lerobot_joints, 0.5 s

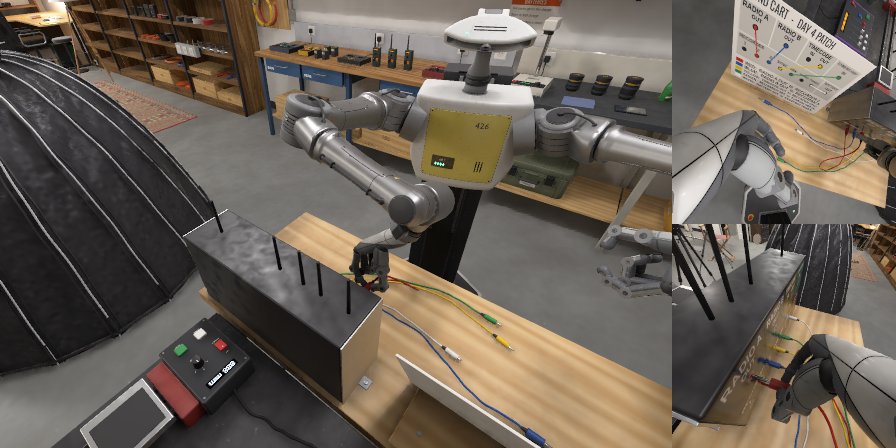R joints 99 43 -88 89 -97 101 3, 640 -127 1009, 45 9 -89, -31 -92 -25, 1, tips 18 39 122, 19 63 123, 7 48 68, -11 47 60. L joints 74 72 -50 78 -60 92 -113, 590 243 1184, -45 -75 -49, -64 -11 76, 13, tips 16 -30 122, 18 -72 124, 6 -46 80, -11 -43 71. Torso joints 683. Base. Camera 1086 -18 1576, -71 -29 -64, -36 93 -3
{"right_j1.pos": 98.6, "right_j2.pos": 42.5, "right_j3.pos": -88.3, "right_j4.pos": 88.8, "right_j5.pos": -96.7, "right_j6.pos": 101.2, "right_j7.pos": 2.6, "right_grip.pos": 1, "right_thumb_x.pos": 17.8, "right_thumb_y.pos": 38.7, "right_thumb_z.pos": 121.5, "right_index_x.pos": 18.8, "right_index_y.pos": 63.3, "right_index_z.pos": 122.6, "right_middle_x.pos": 7.0, "right_middle_y.pos": 48.3, "right_middle_z.pos": 67.7, "right_ring_x.pos": -10.6, "right_ring_y.pos": 46.8, "right_ring_z.pos": 60.2, "left_j1.pos": 73.8, "left_j2.pos": 72.3, "left_j3.pos": -49.9, "left_j4.pos": 78.3, "left_j5.pos": -59.6, "left_j6.pos": 92.2, "left_j7.pos": -113.3, "left_grip.pos": 12, "left_thumb_x.pos": 16.3, "left_thumb_y.pos": -30.4, "left_thumb_z.pos": 122.4, "left_index_x.pos": 17.7, "left_index_y.pos": -72.0, "left_index_z.pos": 123.6, "left_middle_x.pos": 6.4, "left_middle_y.pos": -46.5, "left_middle_z.pos": 79.5, "left_ring_x.pos": -10.7, "left_ring_y.pos": -43.2, "left_ring_z.pos": 71.1, "t1.pos": 683.1, "forward.pos": 0.0, "left.pos": 0.0, "turn_left.pos": 0.0}

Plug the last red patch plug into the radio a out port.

{"right_j1.pos": 98.5, "right_j2.pos": 42.5, "right_j3.pos": -88.5, "right_j4.pos": 86.8, "right_j5.pos": -97.2, "right_j6.pos": 100.7, "right_j7.pos": 0.6, "right_grip.pos": 0, "right_thumb_x.pos": 17.8, "right_thumb_y.pos": 53.7, "right_thumb_z.pos": 115.5, "right_index_x.pos": 21.7, "right_index_y.pos": 49.2, "right_index_z.pos": 115.5, "right_middle_x.pos": 7.0, "right_middle_y.pos": 48.0, "right_middle_z.pos": 68.0, "right_ring_x.pos": -10.6, "right_ring_y.pos": 46.2, "right_ring_z.pos": 60.6, "left_j1.pos": 73.8, "left_j2.pos": 72.3, "left_j3.pos": -49.9, "left_j4.pos": 78.4, "left_j5.pos": -59.6, "left_j6.pos": 92.2, "left_j7.pos": -113.3, "left_grip.pos": 12, "left_thumb_x.pos": 16.4, "left_thumb_y.pos": -30.4, "left_thumb_z.pos": 122.1, "left_index_x.pos": 17.8, "left_index_y.pos": -71.6, "left_index_z.pos": 123.3, "left_middle_x.pos": 6.3, "left_middle_y.pos": -46.9, "left_middle_z.pos": 79.4, "left_ring_x.pos": -10.7, "left_ring_y.pos": -43.3, "left_ring_z.pos": 70.8, "t1.pos": 683.1, "forward.pos": 0.0, "left.pos": 0.1, "turn_left.pos": 0.0}
